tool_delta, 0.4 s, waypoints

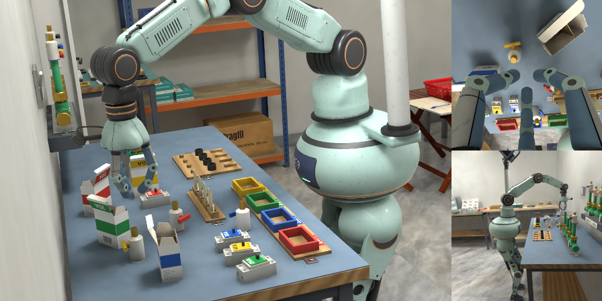R -227 430 1143, -1 100 1, 36 0 93, 23, tips 0 -20 146, 17 10 146, -17 10 147. Base. Camera 574, -2 30 95, 100 8 0

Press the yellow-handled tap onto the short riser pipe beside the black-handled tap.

R490475539501500524501t500500500i500500500m499500500 B500500500
